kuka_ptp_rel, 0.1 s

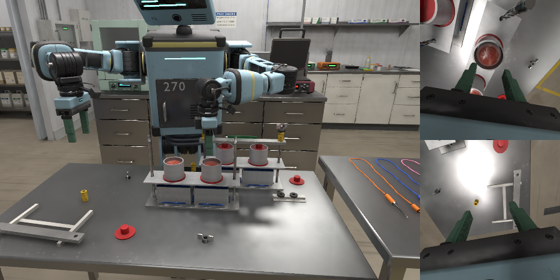R joints 114 55 -104 94 99 -87 -42, 479 -341 306, 0 0 -100, 98 -18 0, 71. L joints 92 23 -89 97 84 -89 -16, 437 64 222, 0 0 -100, 100 0 0, 50. Torso joints 512. Base. Camera 1320 -19 587, -93 9 -35, 10 99 0

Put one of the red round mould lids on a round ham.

R: PTP_REL {A1 0.05, A2 0.03, A3 0.01, A4 0.14, A5 -0.01, A6 -0.02, A7 0.12}
L: PTP_REL {A1 0.01, A2 0.09, A3 0.01, A4 0.15, A5 -0.01, A6 0.01, A7 0.06}
SET_base({forward 1.8, left -10.0, turn_left 1.28})
